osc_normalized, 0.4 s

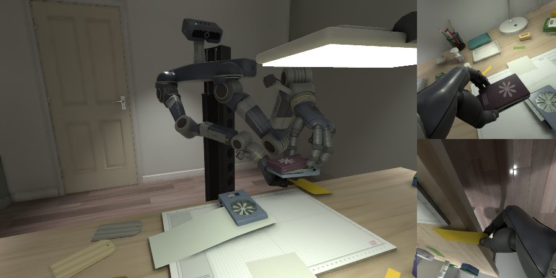R 146 531 724, -12 99 -4, -2 -4 -100, 0, tips 14 40 126, 16 53 126, 6 44 74, -10 40 66, -21 39 59. L 358 611 873, 25 -13 -96, -51 -86 -2, 49, tips 16 -16 124, 24 -80 125, 6 -80 125, -10 -43 56, -22 -42 51. Camera 861 749 1024, -75 -63 -20, -64 77 -3

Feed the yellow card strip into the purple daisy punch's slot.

[0.028, -0.016, 0.109, 0.000, 0.000, 0.000, 1.00, 0.005, 0.061, -0.019, 0.010, -0.053, -0.024, 0.000, 0.000, -0.027, 0.000, 0.000, -0.028, 0.005, 0.007, -0.020, 0.000, 0.000, 0.000, 0.000, 0.000, 0.000, 0.29, -0.012, 0.000, 0.003, 0.000, 0.000, 0.000, 0.000, 0.000, 0.000, 0.000, 0.000, 0.000, 0.000, 0.000, 0.000]
